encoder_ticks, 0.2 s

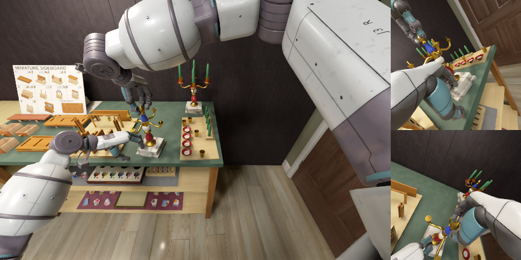R joints 143 22 -114 97 77 -88 114, 794 -45 248, 0 1 -100, 74 -67 0, 30, tips 21 33 153, 34 83 154, 9 83 154. L joints 65 28 -31 94 79 -65 -42, 769 40 43, 13 -34 -93, -29 88 -36, 61, tips 22 -17 153, 30 -99 155, 6 -99 154. Torso joints 421. Base. Head -24 40. Camera 216 -35 564, 70 -32 -64, -41 -91 0
3677,2303,746,3151,2923,1051,3350,30,21,33,153,34,83,154,9,83,154,2786,2368,1698,3113,2949,1306,1570,61,22,-17,153,30,-99,155,6,-99,154,421,0,0,2048,1773,2498

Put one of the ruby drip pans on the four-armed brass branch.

3682,2303,753,3143,2930,1044,3338,29,21,33,154,34,83,154,9,83,154,2792,2365,1683,3098,2937,1294,1578,46,22,-17,153,30,-99,155,6,-89,154,421,0,0,2048,1773,2498
